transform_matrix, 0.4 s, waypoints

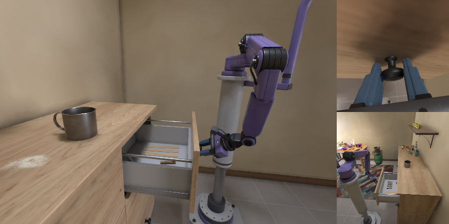R 289 49 659, 23 -82 -52, -55 -55 62, 33. Camera 783 450 1000, -59 -76 -26, -80 61 3
matrix: 0.800 -0.554 0.230 0.289 -0.145 -0.550 -0.822 0.049 0.582 0.625 -0.520 0.659; gripper: 0.033

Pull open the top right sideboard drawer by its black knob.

matrix: 0.803 -0.550 0.228 0.250 -0.143 -0.549 -0.823 0.088 0.578 0.629 -0.520 0.660; gripper: 0.023
